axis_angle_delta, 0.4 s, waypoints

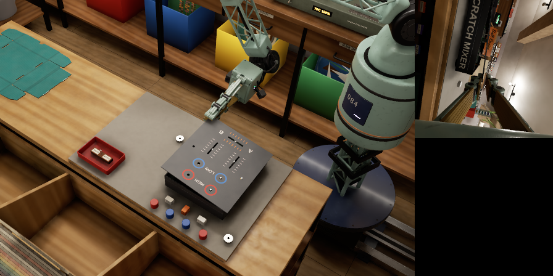R 701 -103 104, 90 43 -1, -5 12 99, 12. Base. Camera 1253 761 1154, -35 -56 -75, -87 49 4

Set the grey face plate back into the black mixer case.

position: -0.5 -1.2 -0.2; rotation: 0.97 0.22 0.03 2.1; gripper: 2.6
base: 0.0 0.0 0.0
